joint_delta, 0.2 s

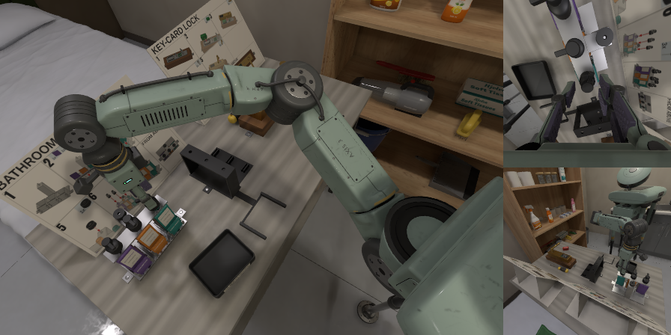R joints 8 117 -86 80 116 -98 165, 672 326 968, 0 0 -100, 100 0 0, 40. Torso joints 566. Base. Camera 258 271 1509, 48 -28 -83, -61 -79 -9

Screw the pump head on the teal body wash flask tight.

R493497520480495473337500 B500500500
